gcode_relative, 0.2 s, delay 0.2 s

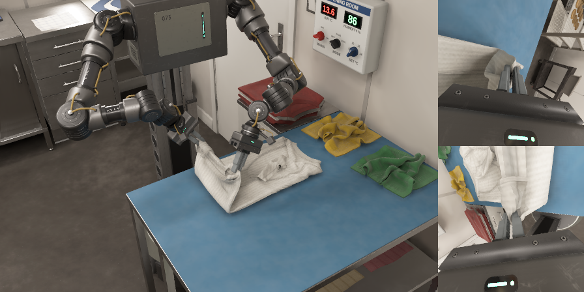R 360 -65 983, -1 62 -79, 9 -78 -62, 7. L 575 -26 981, 28 -57 -78, 9 -79 61, 7. Base. Camera 1680 -589 1959, -74 34 -58, 44 90 -4

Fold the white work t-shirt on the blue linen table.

T1 G91 G1 X-2.3 Y-11.1 Z-0.2 A0.4 B-0.1 C-1.7 S6.9
T2 G91 G1 X-2.0 Y-17.3 Z-0.1 A0.0 B-0.2 C-1.7 S7.7
M100 (base) 0.0 0.0 1.6
